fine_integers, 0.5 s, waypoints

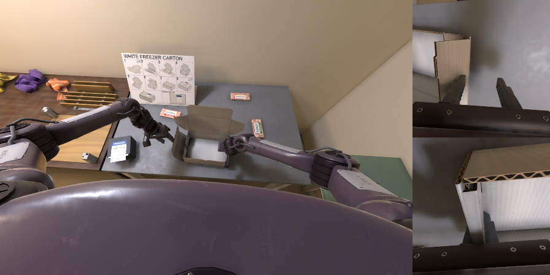R 471 -81 18, 34 -2 -94, 3 100 -1, 9. L 452 241 100, -1 -34 -94, 3 94 -34, 54. Base. Camera 116 9 838, 45 4 -89, 9 -100 0
47112,-8143,1788,408,27890,-219,882,45242,24136,9993,-407,-30936,5349,5449,0,0,0

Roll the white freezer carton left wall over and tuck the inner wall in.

47261,-8270,1303,385,27601,-367,0,45064,15048,8741,-490,-31014,5081,5461,-4,-8,-3
